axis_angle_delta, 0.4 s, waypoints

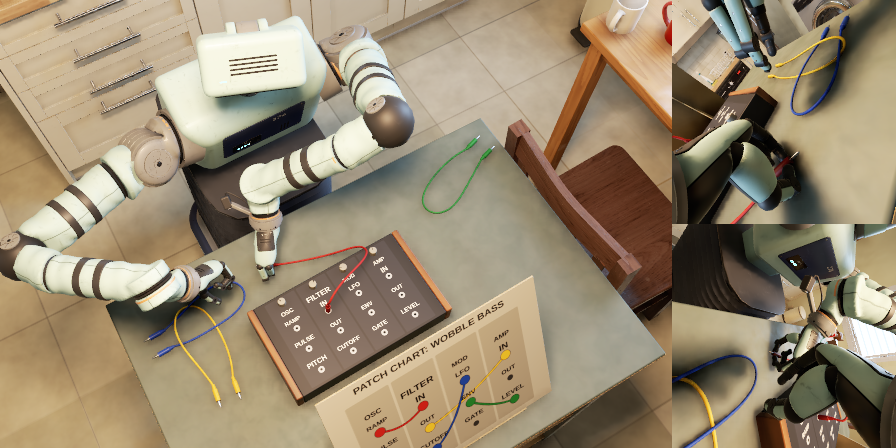R 416 -234 79, 30 13 -95, -45 89 -2, 12, tips 12 22 105, 13 57 105, 5 36 62. L 377 -127 -3, 0 0 -100, -91 41 0, 1, tips 15 -29 90, 16 -47 91, 6 -37 57. Base. Camera 988 -278 1414, -40 21 -89, 49 87 -2

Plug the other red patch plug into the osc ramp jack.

right position: 0.0 0.0 0.0; thumb: 0.0 -0.1 -0.1; index: 0.0 0.1 0.0; middle: 0.0 0.0 0.0
left position: 0.0 0.0 1.0; rotation: 0.74 0.64 -0.23 0.2; gripper: 0.0; thumb: 0.1 -0.6 -0.2; index: 0.1 0.6 -0.2; middle: 0.0 0.0 -0.3
base: 0.0 0.0 0.0
